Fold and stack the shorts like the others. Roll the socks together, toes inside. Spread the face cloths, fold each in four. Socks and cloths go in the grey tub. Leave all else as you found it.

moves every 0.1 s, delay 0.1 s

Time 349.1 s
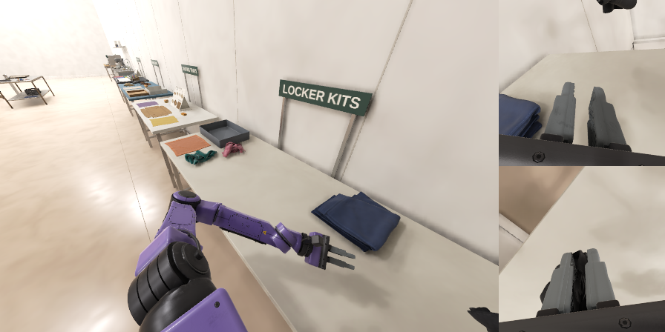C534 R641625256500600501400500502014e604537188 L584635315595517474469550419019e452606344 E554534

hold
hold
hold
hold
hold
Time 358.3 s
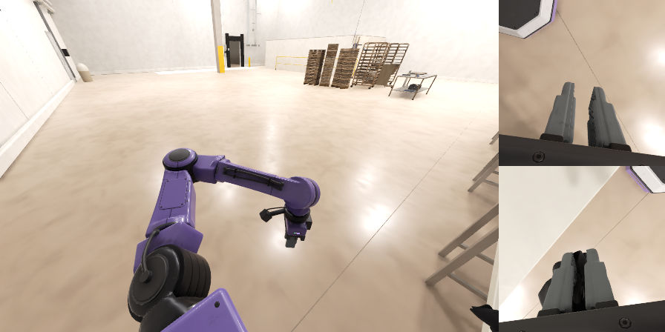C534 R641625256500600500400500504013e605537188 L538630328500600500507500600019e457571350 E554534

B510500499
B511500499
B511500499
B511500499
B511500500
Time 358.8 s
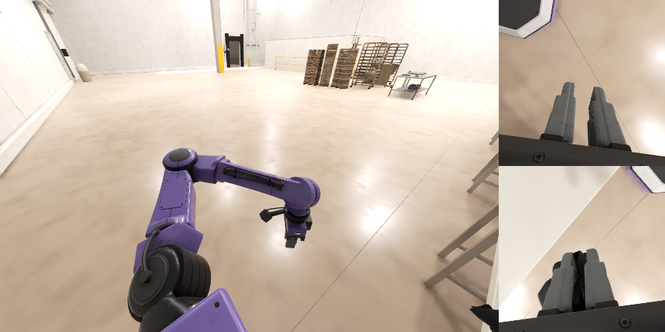C534 R641625256500600500400500504013e604537188 L538630328500600500507500600019e457571350 E554534

B510500500
B509500500
B508500500
B507500500
B506500500
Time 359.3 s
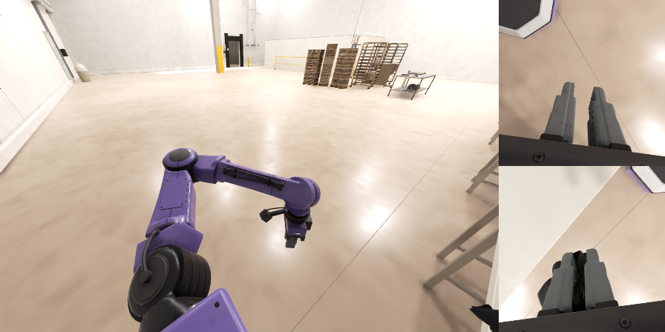C534 R641625256500600500400500504013e604537188 L538630328500600500507500600019e457571350 E554534

B504500501
hold
B501500501
B502500501
B503500500
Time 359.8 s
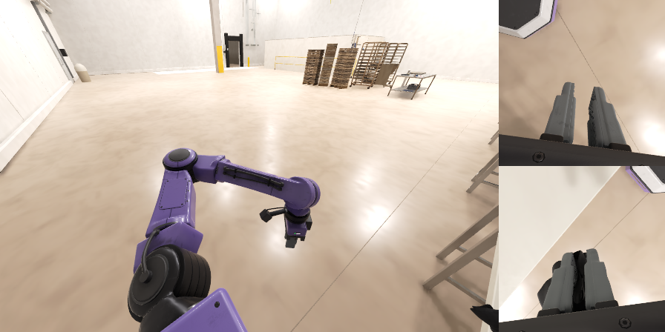C534 R641625256500600500400500504013e605537188 L538630328500600500507500600019e457571350 E554534

B504500500
B506500500
B508500500
B509500500
B510500499
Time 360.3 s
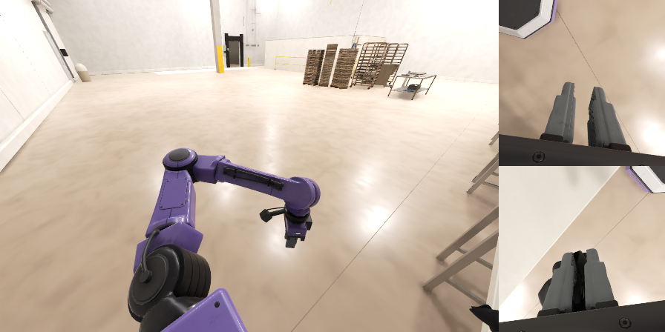C534 R641625256500600500400500504013e604537188 L538630328500600500507500600019e457571350 E554534

B510500499
B511500499
L500500500 B511500500
B511500500
B510500500
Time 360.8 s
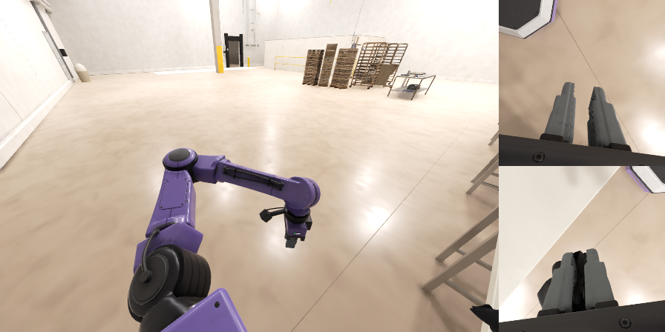C534 R641625256500600500400500504013e604537188 L538630328500600500507500600019e457571350 E554534

B510500500
B509500500
B507500500
B506500500
B505500500
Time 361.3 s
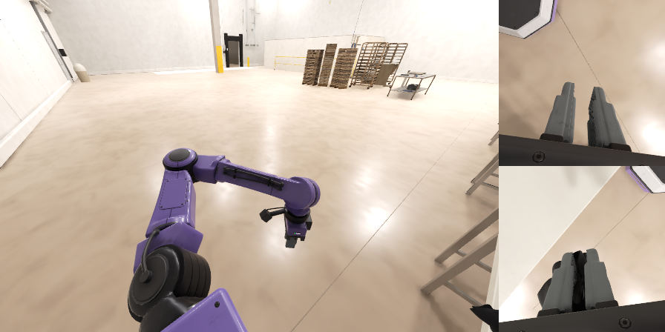C534 R641625256500600500400500504013e604537188 L538630328500600500507500600019e457571350 E554534

hold
B501500501
B501500501
B502500501
B504500500
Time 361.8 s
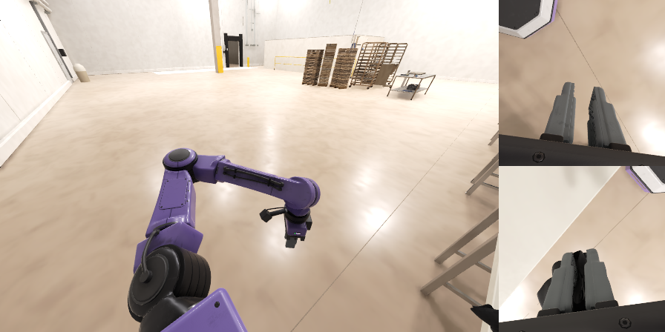C534 R641625256500600500400500504013e605537188 L538630328500600500507500600019e457571350 E554534

B506500500
B507500500
B508500500
B509500500
B510500500
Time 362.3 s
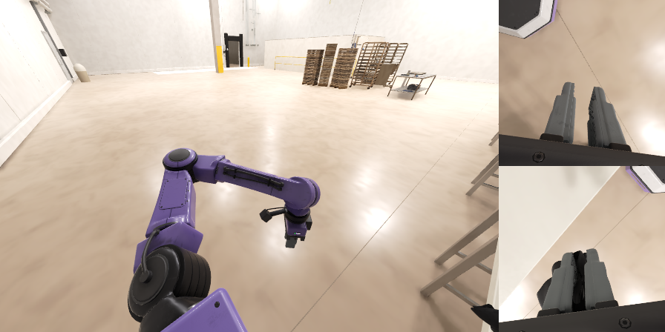C534 R641625256500600500400500504013e604537188 L538630328500600500507500600019e457571350 E554534

B511500499
B511500499
B511500500
B510500500
B510500500
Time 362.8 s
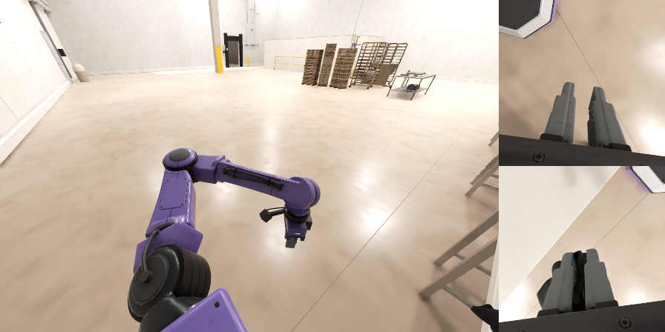C534 R641625256500600500400500504013e604537188 L538630328500600500507500600019e457571350 E554534

B509500500
B509500500
B507500500
B506500500
hold
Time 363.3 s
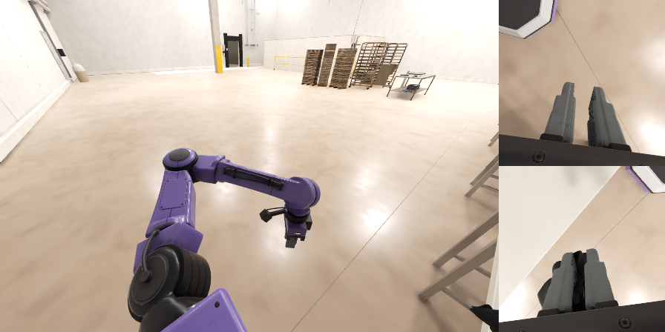C534 R641625256500600500400500504013e604537188 L538630328500600500507500600019e457571350 E554534

B502500500
hold
B502500501
B503500501
B505500500
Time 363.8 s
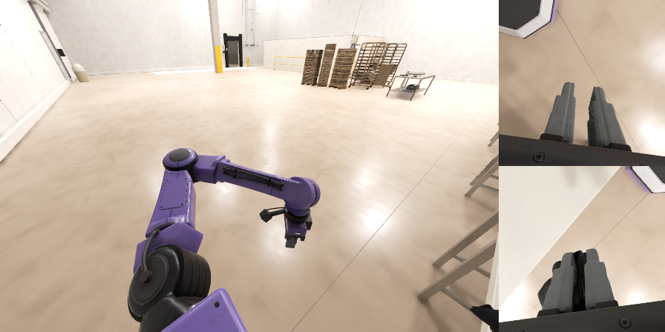C534 R641625256500600500400500504013e605537188 L538630328500600500507500600019e457571350 E554534

B506500500
B508500500
B509500500
B510500500
B510500500
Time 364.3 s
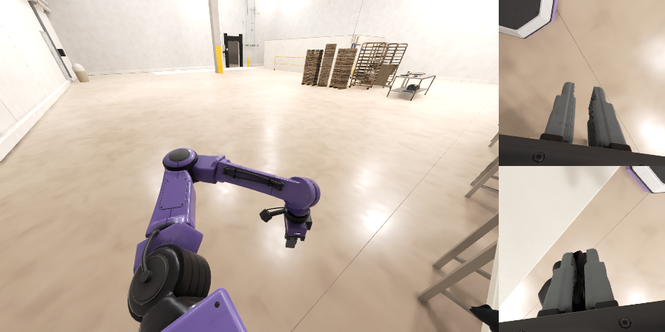C534 R641625256500600500400500504013e604537188 L538630328500600500507500600019e457571350 E554534

B510500500
B511500499
B511500499
B511500500
B510500500
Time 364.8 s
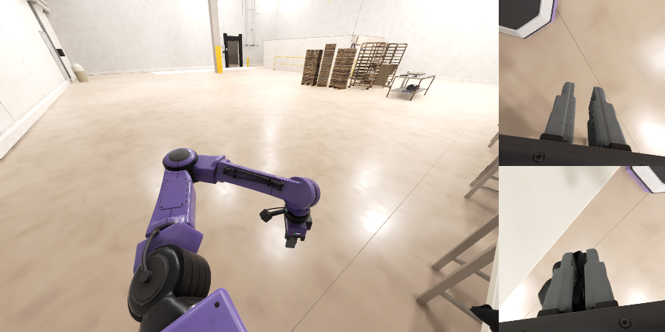C534 R641625256500600500400500504013e605537188 L538630328500600500507500600019e457571350 E554534

B509500500
B507500500
B506500500
B505500500
hold
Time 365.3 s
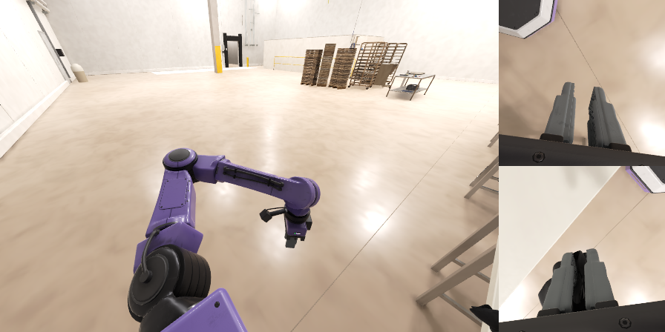C534 R641625256500600500400500504013e604537188 L538630328500600500507500600019e457571350 E554534

hold
B501500501
B502500501
B504500500
B506500500
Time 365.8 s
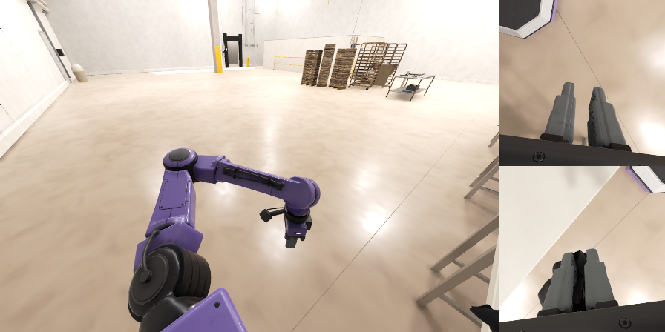C534 R641625256500600500400500504013e605537188 L538630328500600500507500600019e457571350 E554534

B507500500
B508500500
B509500500
B510500500
B511500500
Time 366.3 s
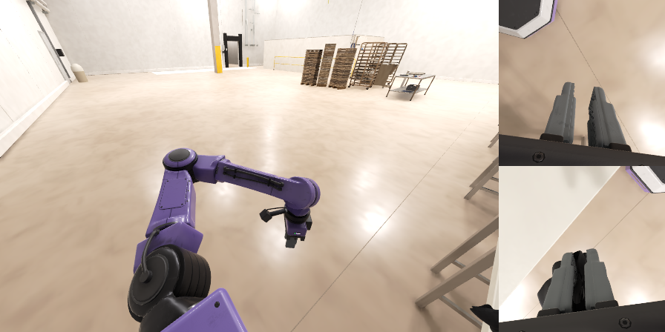C534 R641625256500600500400500504013e605537188 L538630328500600500507500600019e457571350 E554534

B511500500
B511500500
B510500500
B510500500
B509500500
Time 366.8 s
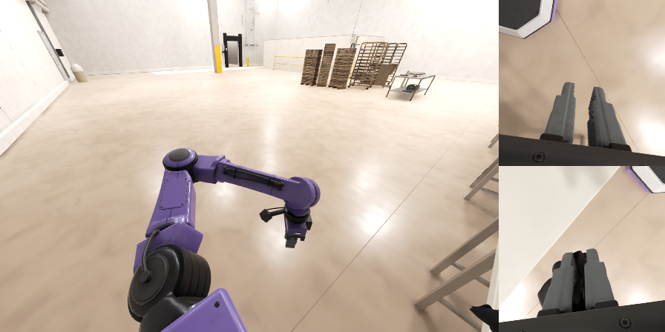C534 R641625256500600500400500504013e605537188 L538630328500600500507500600019e457571350 E554534

B509500500
B507500500
B506500500
B504500500
hold
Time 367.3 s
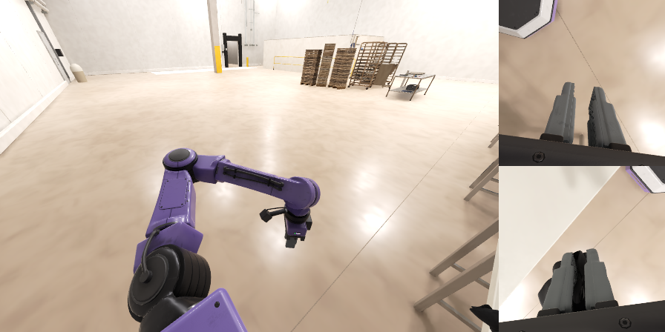C534 R641625256500600500400500504013e604537188 L538630328500600500507500600019e457571350 E554534

hold
B501500500
B503500500
B505500500
B506500500
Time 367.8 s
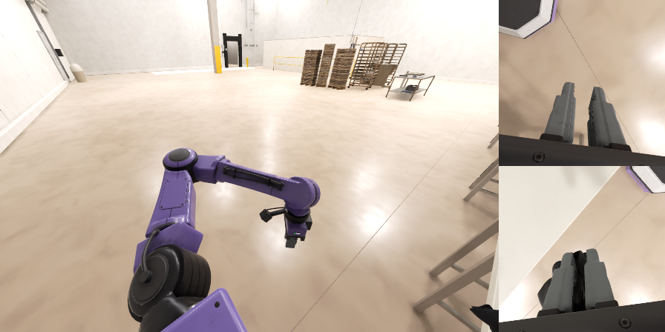C534 R641625256500600500400500504013e605537188 L538630328500600500507500600019e457571350 E554534

B508500500
B509500500
B510500500
B510500500
B511500500
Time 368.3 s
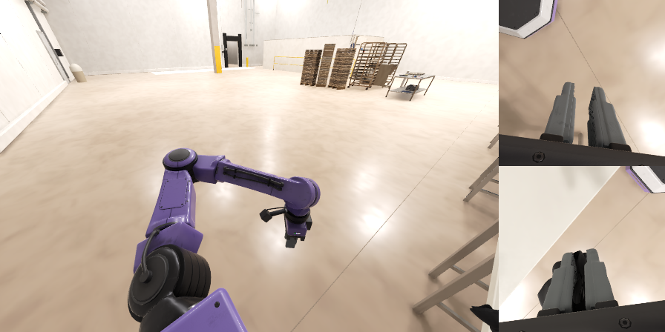C534 R641625256500600500400500504013e605537188 L538630328500600500507500600019e457571350 E554534

B511500500
B511500500
B510500500
B509500500
B509500500
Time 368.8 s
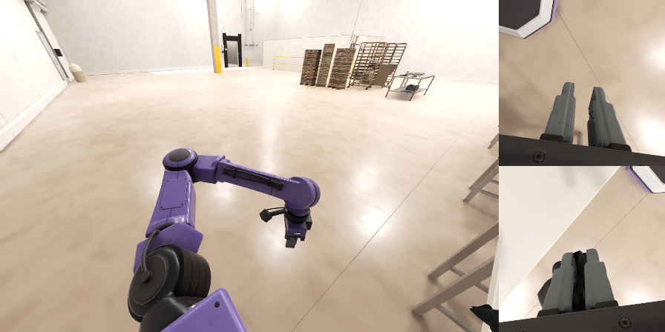C534 R641625256500600500400500504013e604537188 L538630328500600500507500600019e457571350 E554534

B508500500
B506500500
B504500500
B503500500
hold
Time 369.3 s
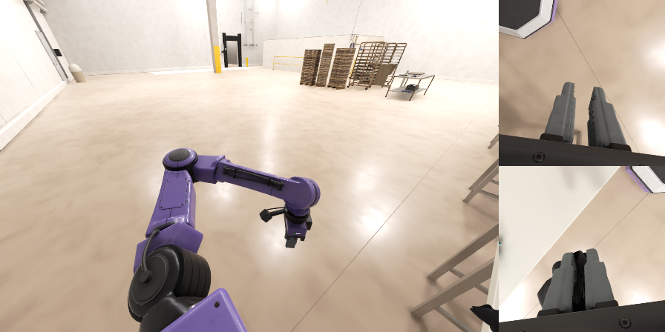C534 R641625256500600500400500504013e604537188 L538630328500600500507500600019e457571350 E554534

B501500500
B502500500
B504500500
B506500500
B507500500
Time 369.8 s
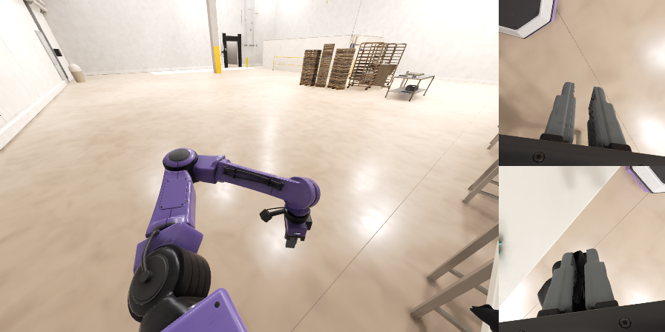C534 R641625256500600500400500504013e605537188 L538630328500600500507500600019e457571350 E554534

B508500500
B509500500
B510500500
B511500500
B511500500
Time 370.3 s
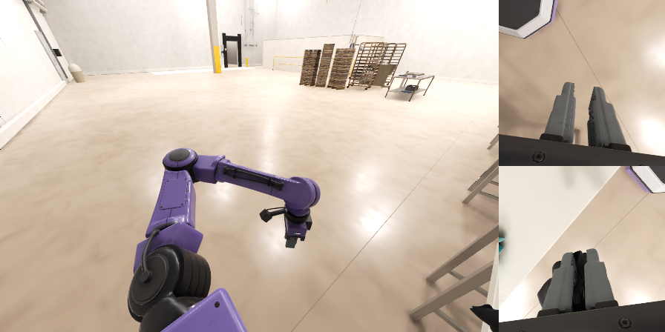C534 R641625256500600500400500504013e604537188 L538630328500600500507500600019e457571350 E554534

B511500500
B510500500
B510500500
B509500500
B509500500
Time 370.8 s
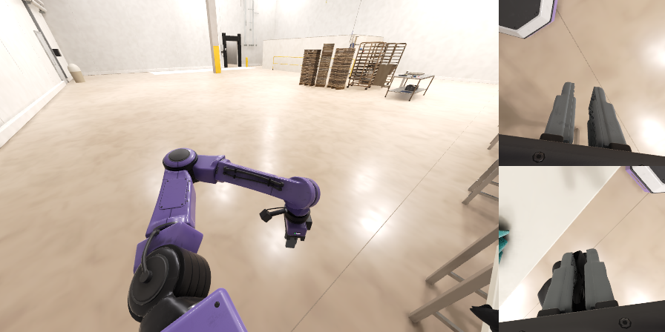C534 R641625256500600500400500504013e605537188 L538630328500600500507500600019e457571350 E554534

B507500500
B506500500
B504500500
hold
hold
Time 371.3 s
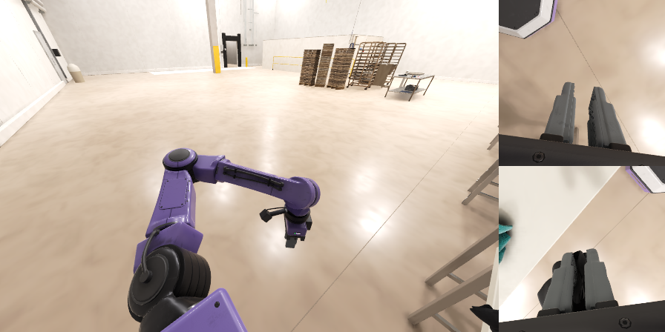C534 R641625256500600500400500504013e604537188 L538630328500600500507500600019e457571350 E554534

B501500500
B503500500
B505500500
B506500500
B508500500
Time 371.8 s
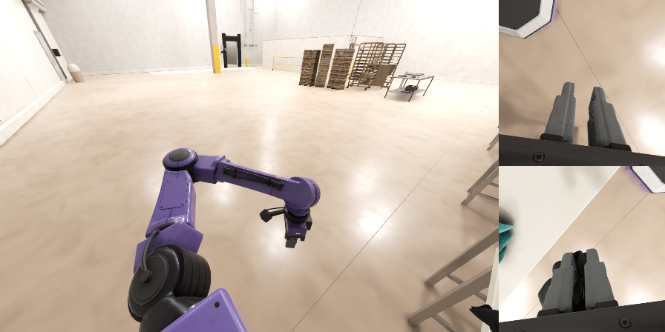C534 R641625256500600500400500504013e605537188 L538630328500600500507500600019e457571350 E554534

B509500500
B510500500
B510500500
B511500500
B511500500
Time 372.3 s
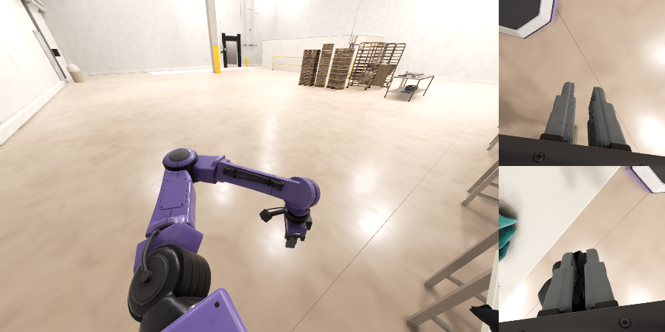C534 R641625256500600500400500504013e604537188 L538630328500600500507500600019e457571350 E554534

B511500500
B510500500
B509500500
B508500500
B507500500
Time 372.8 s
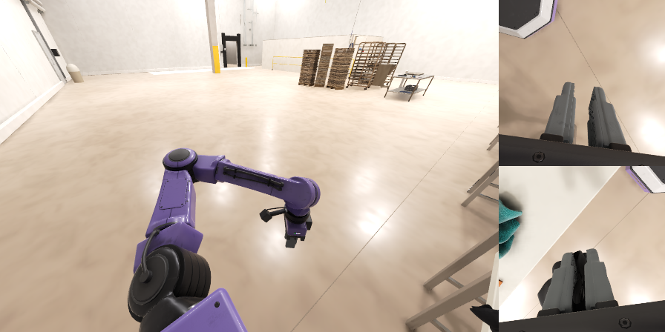C534 R641625256500600500400500504013e604537188 L538630328500600500507500600019e457571350 E554534

B506500500
B504500500
hold
hold
B501500500
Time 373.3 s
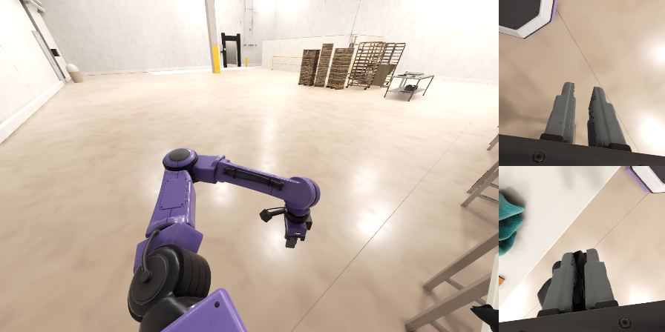C534 R641625256500600500400500504013e604537188 L538630328500600500507500600019e457571350 E554534

hold
B501500500
B501500500
B502500500
B503500500
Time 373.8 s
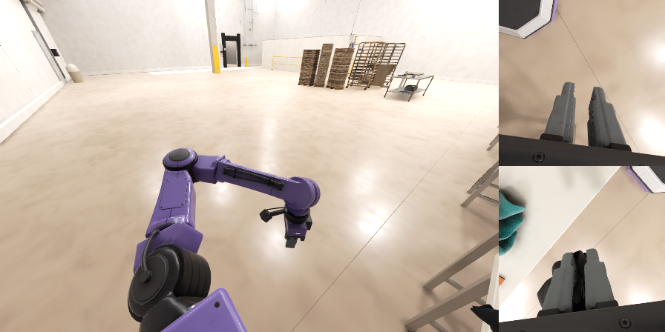C534 R641625256500600500400500504013e604537188 L538630328500600500507500600019e457571350 E554534

B503500500
B503500500
B504500500
B505500500
B505500500
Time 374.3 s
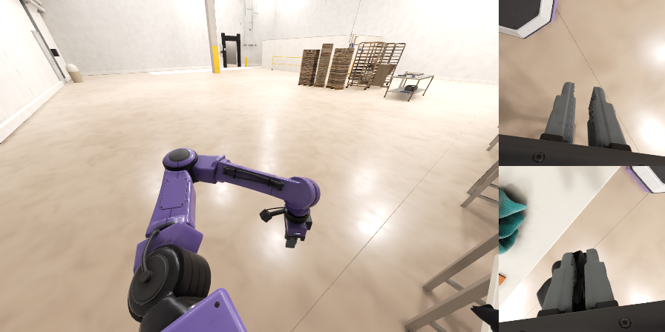C534 R641625256500600500400500504013e604537188 L538630328500600500507500600019e457571350 E554534

B505500500
B505500500
B505500500
B506500500
B507500500
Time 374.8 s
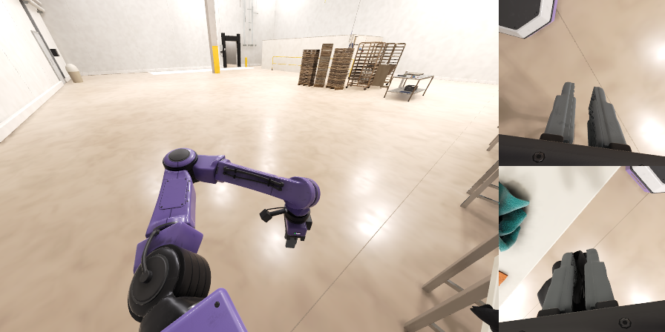C534 R641625256500600500400500504013e604537188 L538630328500600500507500600019e457571350 E554534

B507500500
B507500500
B508500500
B508500500
B509500500
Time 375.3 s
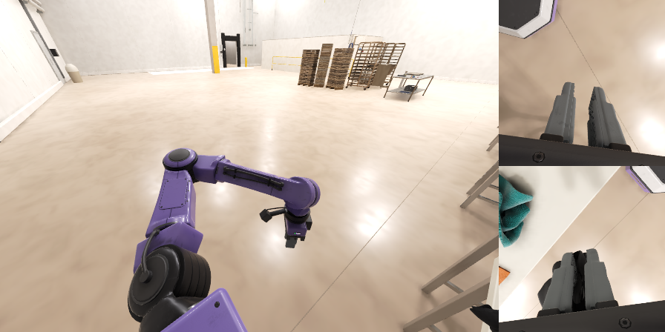C534 R641625256500600500400500504013e604537188 L538630328500600500507500600019e457571350 E554534

B509500500
B509500500
B509500500
B510500500
B511500500
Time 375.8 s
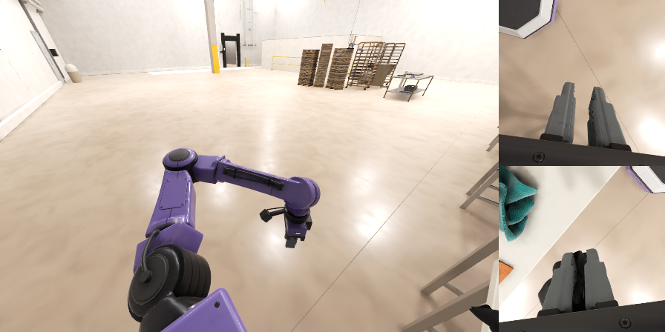C534 R641625256500600500400500504013e604537188 L538630328500600500507500600019e457571350 E554534

B511500500
B511500500
B511500500
B512500500
B512500501
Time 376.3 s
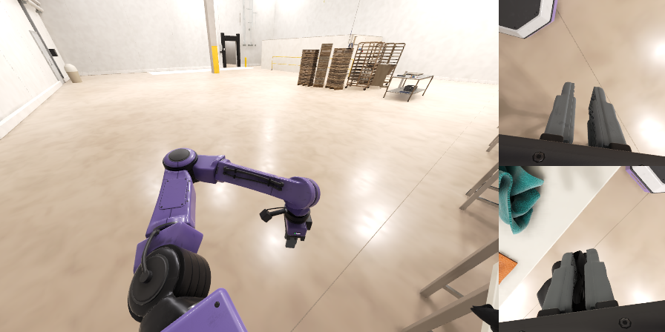C534 R641625256500600500400500504013e605537188 L538630328500600500507500600019e457571350 E554534

B512500501
B513500500
B513500500
B514500500
B514500500
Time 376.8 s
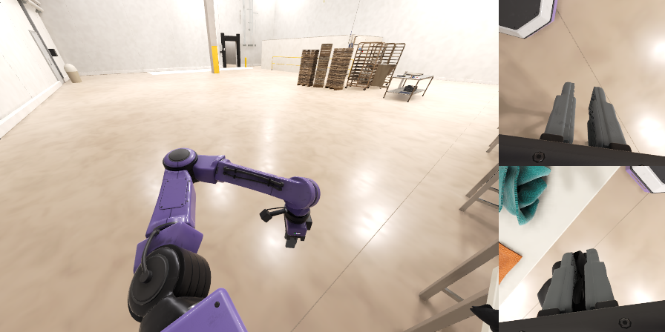C534 R641625256500600500400500504013e604537188 L538630328500600500507500600019e457571350 E554534

B514500500
B514500500
B514500500
B515500500
B515500500
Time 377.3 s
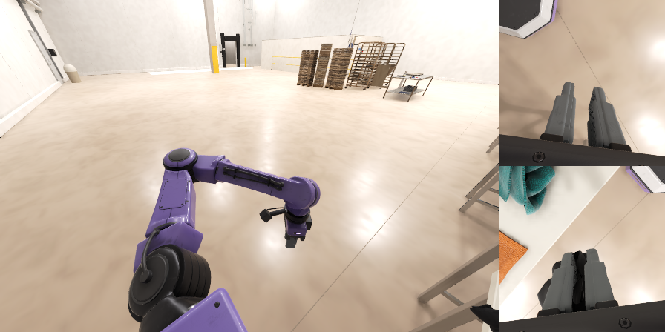C534 R641625256500600500400500504013e605537188 L538630328500600500507500600019e457571350 E554534

B516500500
B515500500
B516500500
B516500500
B517500500
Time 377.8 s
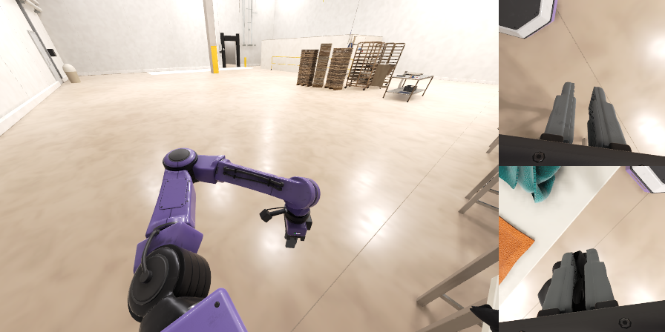C534 R641625256500600500400500504013e604537188 L538630328500600500507500600019e457571350 E554534

B516500500
B517500500
B517500500
B517500500
B517500500
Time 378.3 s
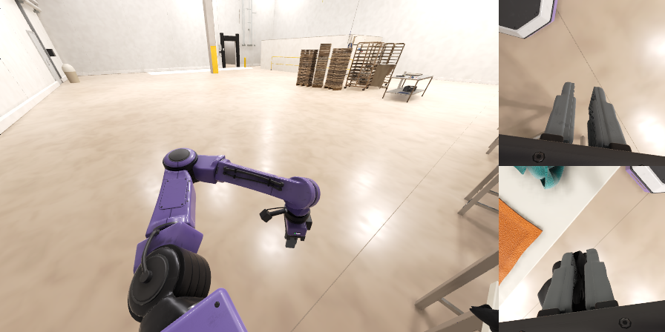C534 R641625256500600500400500504013e605537188 L538630328500600500507500600019e458571350 E554534

B518500500
B518500500
B518500500
B518500500
B518500500
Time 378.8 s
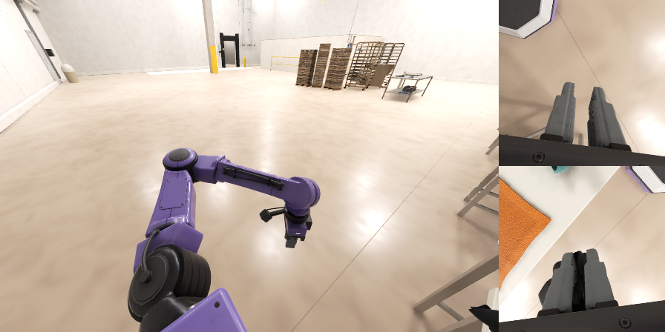C534 R641625256500600500400500504013e604537188 L538630328500600500507500600019e457571350 E554534

B518500500
B518500500
B519500500
B519500500
B519500500
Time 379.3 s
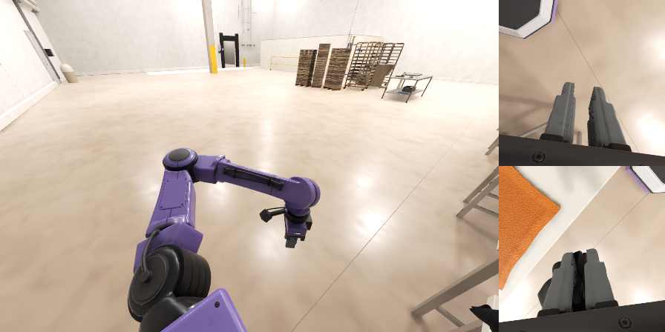C534 R641625256500600500400500504013e605537188 L538630328500600500507500600019e458571351 E554534

B519500500
B519500500
B519500500
B519500500
B519500500
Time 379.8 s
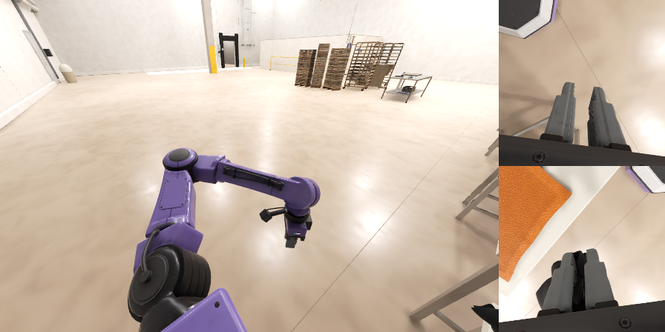C534 R641625256500600500400500504013e604537188 L538630328500600500507500600019e457571350 E554534

B519500500
B519500501
B519500501
B519500500
B520500500
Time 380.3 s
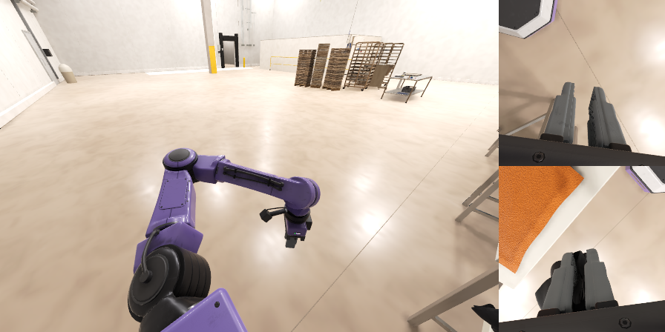C534 R641625256500600500400500504013e605537188 L538630328500600500507500600019e458571351 E554534

B520500500
B519500500
B519500500
B519500500
B519500500
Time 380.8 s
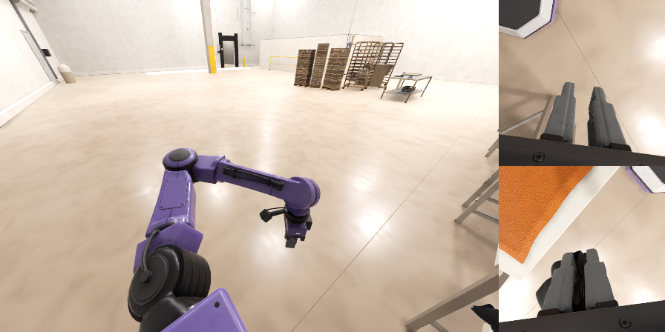C534 R641625256500600500400500504013e605537188 L538630328500600500507500600019e458571351 E554534

B519500500
B520500500
B519500500
B519500500
B519500500
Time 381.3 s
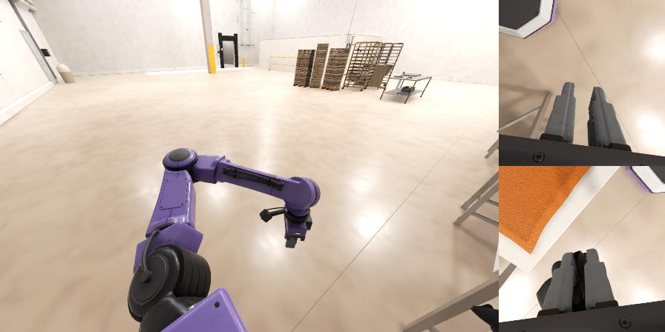C534 R641625256500600500400500504013e604537188 L538630328500600500507500600019e457571350 E554534

B519500500
B519500500
B519500500
B518500500
B518500500
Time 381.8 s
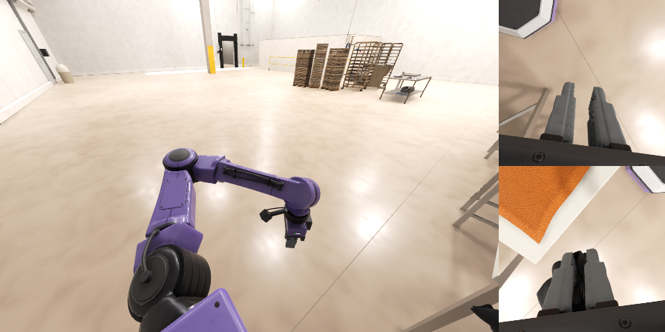C534 R641625256500600500400500504013e604537188 L538630328500600500507500600019e457571350 E554534

B518500500
B518500500
B518500500
B518500500
B518500500
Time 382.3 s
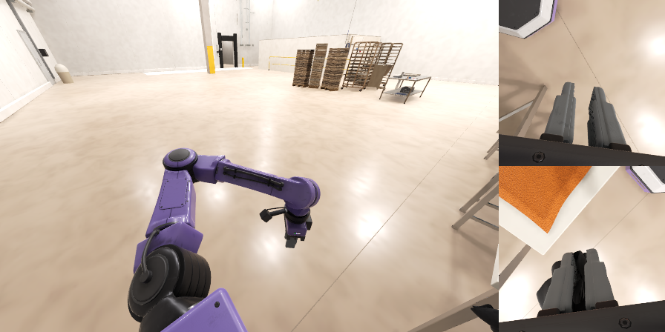C534 R641625256500600500400500504013e604537188 L538630328500600500507500600019e457571350 E554534

B518500500
B517500500
B517500500
B517500500
B517501500
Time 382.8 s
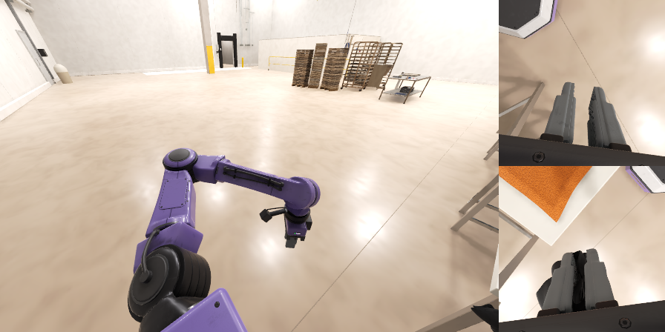C534 R641625256500600500400500504013e605537188 L538630328500600500507500600019e458571351 E554534

B516501500
B516500500
B516500499
B516500500
B516500500
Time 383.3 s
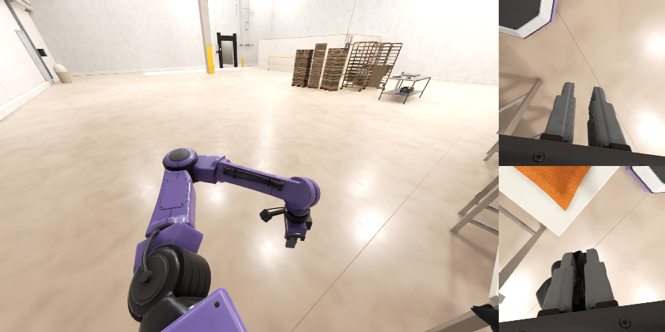C534 R641625256500600500400500504013e605537188 L538630328500600500507500600019e457571350 E554534

B515500500
B515500500
B515500500
B515500500
B514500500
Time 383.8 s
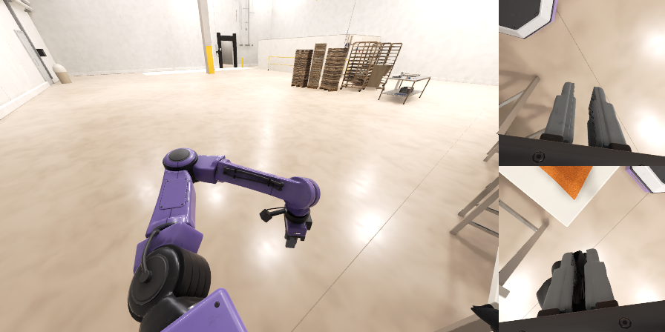C534 R641625256500600500400500504013e605537188 L538630328500600500507500600019e458571350 E554534

B513500500
B513500500
B513500500
B513500500
B513500500
